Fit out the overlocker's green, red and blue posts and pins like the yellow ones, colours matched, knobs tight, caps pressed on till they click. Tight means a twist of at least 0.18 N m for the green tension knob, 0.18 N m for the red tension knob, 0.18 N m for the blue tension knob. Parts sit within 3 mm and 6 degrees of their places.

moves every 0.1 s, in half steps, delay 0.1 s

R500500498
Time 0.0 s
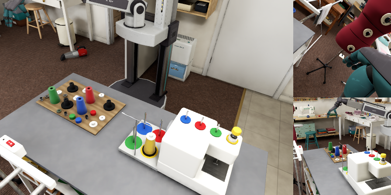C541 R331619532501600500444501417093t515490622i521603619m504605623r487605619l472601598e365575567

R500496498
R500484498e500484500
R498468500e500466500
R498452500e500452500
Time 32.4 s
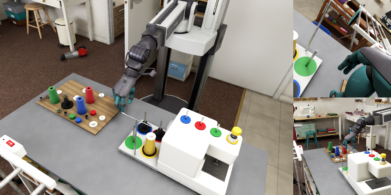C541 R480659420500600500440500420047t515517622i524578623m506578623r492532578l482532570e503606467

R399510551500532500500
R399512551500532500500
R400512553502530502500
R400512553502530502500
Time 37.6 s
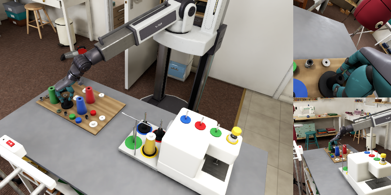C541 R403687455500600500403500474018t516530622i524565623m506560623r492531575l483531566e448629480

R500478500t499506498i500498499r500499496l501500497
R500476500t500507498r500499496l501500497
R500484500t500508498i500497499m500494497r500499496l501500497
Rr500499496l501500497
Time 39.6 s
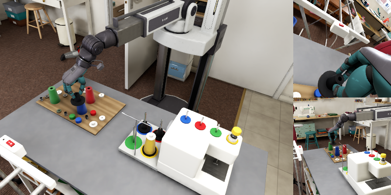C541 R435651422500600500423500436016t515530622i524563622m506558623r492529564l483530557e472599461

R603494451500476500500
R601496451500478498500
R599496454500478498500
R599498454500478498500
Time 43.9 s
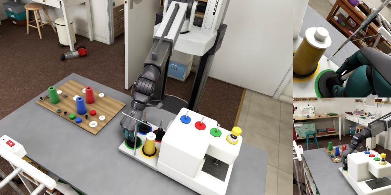C541 R495685394500600500451500413019t515528622i523564622m506559623r492529565l482530556e513627443

R498456500t500497500i500503500m500503500
R498442500t500494500i500507500m500509500r500500503l501500504
R498438500t500492500i500511500m500514500r500501506l500501508
R498438498t500490500i500513500m500515500l500501507
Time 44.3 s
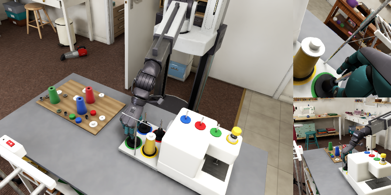C541 R495677394500600500451500413025t514525622i523567622m506563623r492529565l482530557e513621443

R498440502t501489500i500513500m500514500l500502509
R493448518t501489500i500511500m500512500r499501503
R484454535500502500500t500494500r499501503l500501506
R462464560500504500500i500502500r499501503
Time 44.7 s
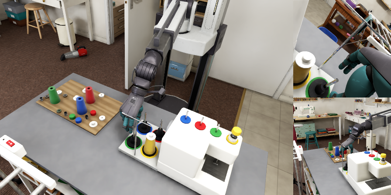C541 R494663397500600500451500413058t515511622i524585623m506583623r492530573l482531567e512608447

R441474576500506500500r500501503l501501502
R423486581500506500500r500501503l501501502
R412492575500506500500r500500502
R405498568502506500500
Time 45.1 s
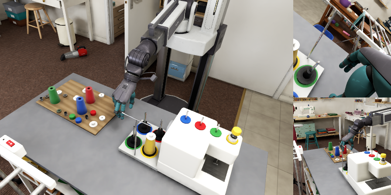C541 R482658412500600499448500415060t515510622i524586623m506585623r491532577l481532570e502605462

R402502564502508500500
R399508559500508502500
R398510555500506502500
R398512553502506502500
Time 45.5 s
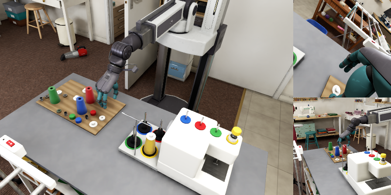C541 R464659424501600499444500417060t515510622i524585623m506585623r491531578l481532570e490605469

R402514552502506502500
R405516550500506502500
R409518547500506500500
R412524544500506500500
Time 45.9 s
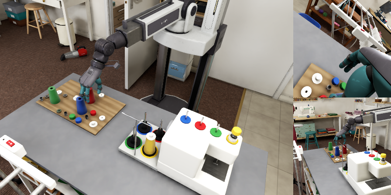C541 R443661435500600500441500420060t515510622i524585623m506585623r491531578l481532570e474608477

R422528539
R442534529
R461536519
R481524509
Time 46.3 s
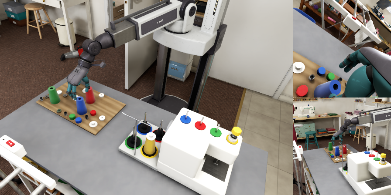C541 R427667443501600499439500421060t515510622i524585623m506585623r491531578l481532570e460613483

R494508503
hold
hold
R500514498t500502500i500497500m500498500
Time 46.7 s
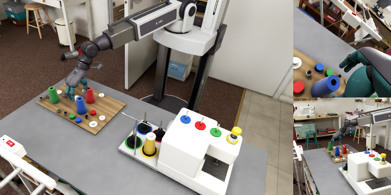C541 R425670445500600500439500421060t515510622i524585623m506585623r491531578l481532570e458615484

R499528496t501503500i500496500m500499500
R499532496t501508500i500494501m500496500r500499498l501500498
R500528498t500502500i500499500m500498500r499500500l501500500
R500528500t500502500i500498500m500498500r500500499
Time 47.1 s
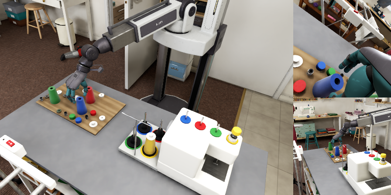C541 R425675444500600500439500421052t515515622i524581623m506583623r491531577l482532570e458620483

R500526500t500505499i500497500m500497500r500499497l501500498
R498514498t500498500i500501500m501500500r500500501l501500501
R498504498m500501500r500500501
hold
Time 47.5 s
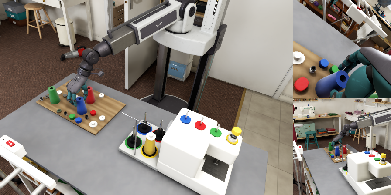C541 R425680444500600500439500421049t515516622i524580623m506581623r491531577l482532569e458623483

Rm500501500l500501501
Rt500501500i500498500m500498500
Rt500505500i500495500m500495500
Ri500495500
Ri500495500m500495500
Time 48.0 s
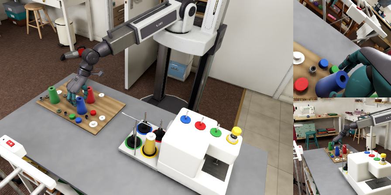C541 R425679444500600500439500421048t515516622i524579623m506579623r491531578l481532571e458623483

Ri500495500m500495500
Ri500495500m500495500
Rt500502500i500495500m500495500
Rt500503500i500495500m500495500
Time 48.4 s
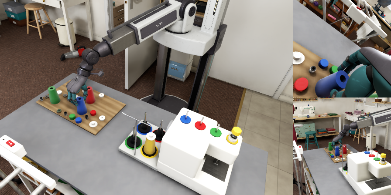C541 R425679444500600500439500421039t515518622i524572623m506573623r491531578l481532571e458623483

Rt500505500i500495500m500495500
Rt500501500i500495500m500495500
Rt500502500i500499500m500499500
R500502500t500507498i500497499m500498499r500500498l501500499
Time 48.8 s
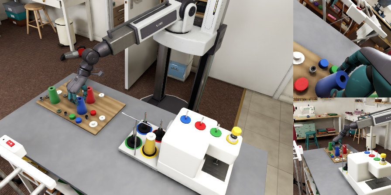C541 R425679444500600500439500421034t515519623i524569623m506569623r491531578l481532571e458623483

Rt501513497i499496499m500497498r500499496l502499496
Rt501515497i499494499m500495498r500499496
Rt501513497m500494498r500499496l502499496
R498494498t501513497i499492499m500493498r500499496l502499496
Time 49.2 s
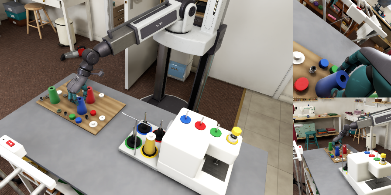C541 R425680444500600500439500421033t515521622i524569623m506569623r492530575l482532567e458623483

R498488498r500499496l501499496
R500484500r500499496l501499496
R500480500r500499496l501500496
R500476500r500499496
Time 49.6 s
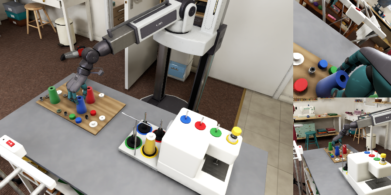C541 R425678444500600500439500421032t515521622i524568623m506569623r492529571l483530562e458621483

R500476500r500499496l500500498
R498484498r500499496l500500498
R498494498
hold
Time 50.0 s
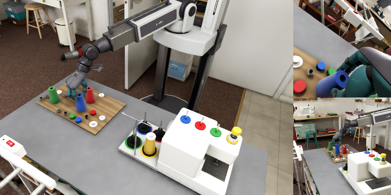C541 R425673444500600500439500421032t515521622i524568623m506569623r492528567l483530558e458618483

Rt502513497r500500497l500501499
R502496500
R513480496500496500500
R530462488500490500500
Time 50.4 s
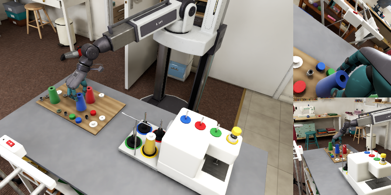C541 R426671444500600500439500420032t516521622i524568623m506568623r492528565l483531556e459616483

R555454480500486500500
R574454472500482500500
R586456470500482498500
R590460468500482498500
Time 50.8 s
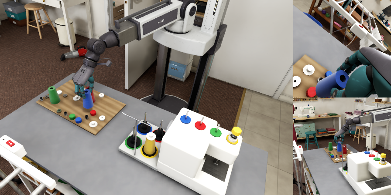C541 R438663439500600500448500415032t516521622i524568623m506568623r492528565l483531556e466610482

R592464467498480498500
R592466467498480498500
R592468467500480498500
R593468465500480498500
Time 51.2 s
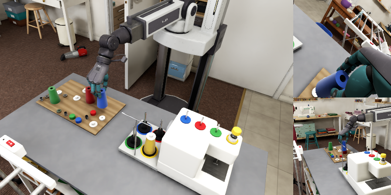C541 R460654432500600499462499408032t516521622i524568623m506568623r492528565l483531556e483602478

R593470465498480498500
R592472467498482498500
R588474468499482496500
R588476468499482496500
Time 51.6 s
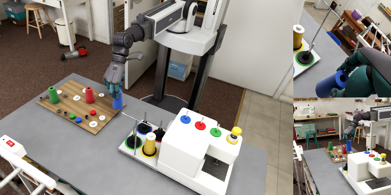C541 R478649426500600499473499404032t516521622i524568623m506568623r492528565l483531556e494598475

R584478469498482498500
R582482471498484498500
R578488472500488498500
R574496472
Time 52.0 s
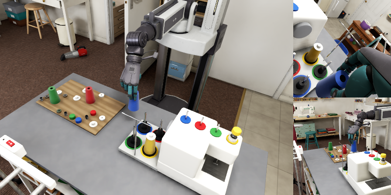C541 R496644419501600498485498401032t516521622i524568623m506568623r492528565l483531556e506595471

R557508479500498498500
R538516487
R517512493
hold
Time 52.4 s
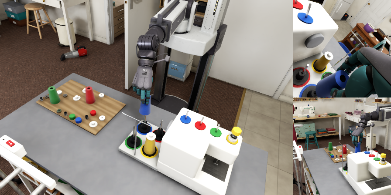C541 R508646415502600498487498401032t516521622i524568623m506568623r492528565l483531556e516596467

hold
R498500500
hold
R498502500t500513497m500494498r500501498
R496506501
R496510501
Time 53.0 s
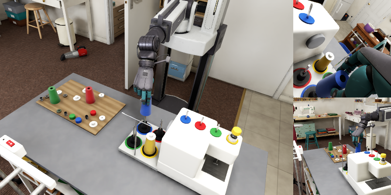C541 R508647415502600498487498401032t515521622i524568623m506568623r492528564l483531556e516596467

R496514501
R498516498
R498518498
R498530500
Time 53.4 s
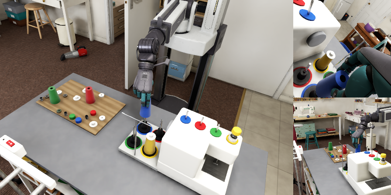C541 R508650415502600498487498401032t515521622i524568623m506568623r492529564l483531556e516599467

R498542500
R498550500
R498552500
R498552500
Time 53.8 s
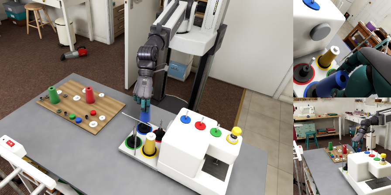C541 R508661415502600498487498401032t515521622i524568623m506568623r492529564l483531556e516607467

R498550500
R498550500
R498544500
R498532500t502513497l501500501
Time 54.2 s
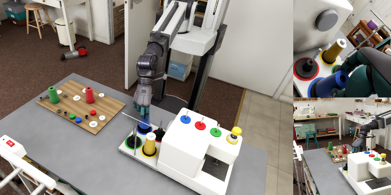C541 R508671415502600498487498401032t515521622i524568623m506568623r492529564l483531556e516616467

R498520500
hold
R498502500
R498502500
hold
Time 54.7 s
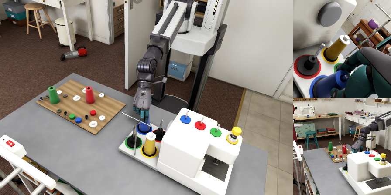C541 R508674415502600498487498401032t515521622i524568623m506568623r492529564l483531556e516618467

Rt501509498i499494499m500496499
Rt500503500i500498500m500499500r500500499
R498502500500498500500t500499500i500501500m500501500r500500499l500500499
Rr499500500l499500500
R498502498500500500500t500499500i500501500m500501500r499500500l500500501
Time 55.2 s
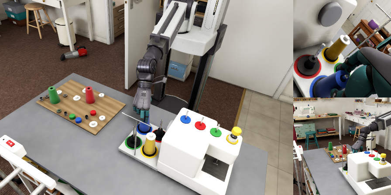C541 R508674416502600498488498401036t515519622i524570623m506570623r492528564l482531556e515618467

Rt500499500i500501500m500501500r500500501l500500501
R498496500t500497500i500503500m500503500r501500500l501500500
R498476500t500494500i500508500m500508500r500500503l500500502
R498454500t500492500i500512500m500510500r500499505l501499506
R496442501500502500500t500491500i500512500m500512500r499502509l500500510
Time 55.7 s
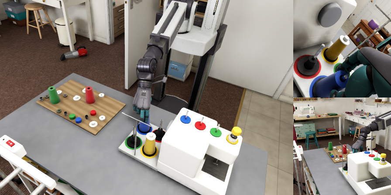C541 R508670415502600498487498401045t515515622i524575624m506575623r492528566l482531557e516614467

R489442504500506500500t500495500r499502507l500501510
R458450514500514500500t500498500r499501504
R425460526500520500500t500501500r500501503l500501505
R403476536502524500500r500501503l500501502
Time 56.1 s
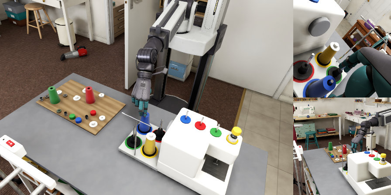C541 R504660417502600498482498402061t515509622i524585623m506585623r491530575l482531567e514607468

R395488539502526500500l500501502
R391498540502528500500l500501502
R389502540500528502500
R390504542500528502500
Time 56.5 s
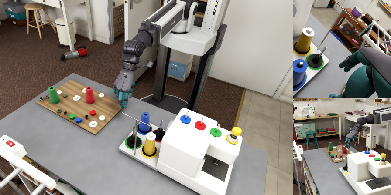C541 R481657426502600498462499407061t515510622i524585623m506585623r492531578l482532569e498604475

R392506544502528502500
R395508547502528502500
R396510553502528502500
R401510561502528502500
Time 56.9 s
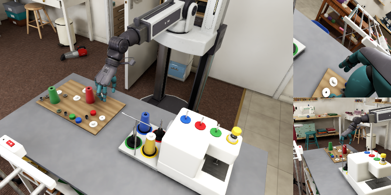C541 R459658435502600498444500417061t515510622i524585623m506585623r492531578l482532570e484605481

R407512568502528502500
R419516580502526502500
R430520588502526502500
R445528587502524502500
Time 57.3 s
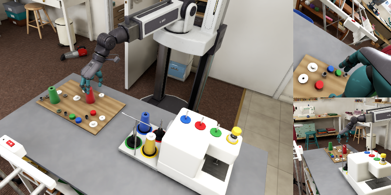C541 R440660451501600499429500429061t515510622i524585623m506585623r492531578l482532570e474607491

R455536579502522502500
R470544556
R481546532500504502500
R492530512
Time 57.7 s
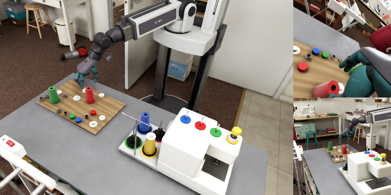C541 R432668465501600500421500438061t515510622i524585623m506585623r492531578l482532570e471614500

R496512503
hold
hold
R500514498t500502500i500503500m500498500
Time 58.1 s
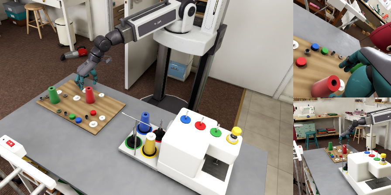C541 R432671466500600500421500438061t515510622i524585623m506585623r492531578l482532570e471615500

R500526498t500503500i500500499m500497500
R500532498
R500528498i500497500
R500526500t500501500i500499500m500498500
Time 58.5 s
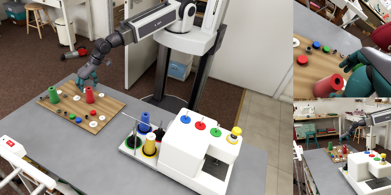C541 R432675466500600500421500438057t515512622i524586623m506583623r492531578l482532570e471618500

R498524500t500506499i499497500m500496499r500500498l501500499
R498516500t500501500i500498500m499500500r499500500l500500501
Rt500502500i500497500m500499500r500500499
Rt500497500i500499500m500502500r500500501
